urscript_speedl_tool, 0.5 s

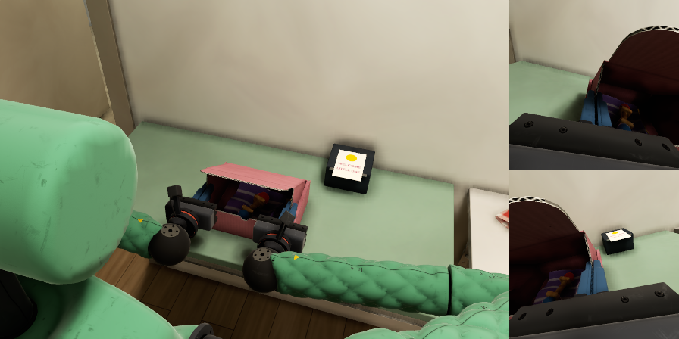R 86 777 752, 32 12 94, 95 1 -33, 2. L -116 778 819, 31 12 94, 95 -1 -31, 2. Base. Camera 1689, 0 66 75, 100 0 0

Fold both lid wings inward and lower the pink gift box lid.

speedl(in_tool([-0.001, 0.000, 0.000, 0.00, 0.00, 0.00]), a=5) # right
rq_move(255) # right
speedl(in_tool([0.000, 0.000, -0.017, 0.00, 0.00, 0.00]), a=5) # left
rq_move(209) # left
set_base([0.000, 0.000, 0.000])
